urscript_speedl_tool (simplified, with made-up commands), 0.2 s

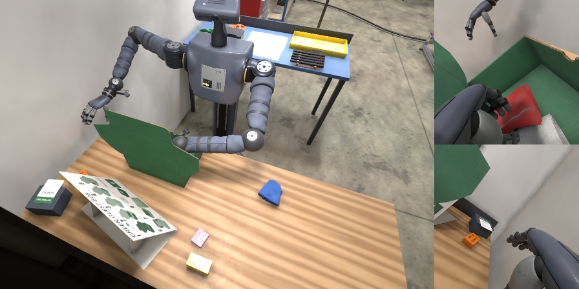R -608 800 826, -25 85 -47, -40 -53 -75, 96, tips 15 -12 123, 21 106 124, 4 106 125, -13 107 121, -28 105 102. L -260 893 661, -13 99 5, 92 14 -36, 36, tips 15 -21 124, 21 -72 125, 4 -72 125, -13 -72 122, -28 -74 109. Base. Camera 962, 2 76 65, 100 -2 0

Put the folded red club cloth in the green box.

right: speedl(in_tool([0.000, 0.000, 0.000, 0.00, 0.00, 0.00]), a=5)
right: rq_move(0)
right: set_thumb([0.000, 0.000, 0.000])
right: set_index([0.000, 0.000, 0.000])
right: set_middle([0.000, 0.000, 0.000])
right: set_ring([0.000, 0.000, 0.000])
right: set_little([0.000, 0.000, 0.000])
left: speedl(in_tool([-0.002, -0.031, 0.010, -0.07, 0.00, 0.00]), a=5)
left: rq_move(147)
left: set_thumb([0.001, 0.024, 0.003])
left: set_index([0.000, -0.022, 0.000])
left: set_middle([0.000, -0.022, 0.000])
left: set_ring([0.000, -0.027, 0.000])
left: set_little([0.000, -0.027, -0.004])
set_base([0.000, 0.000, 0.00])
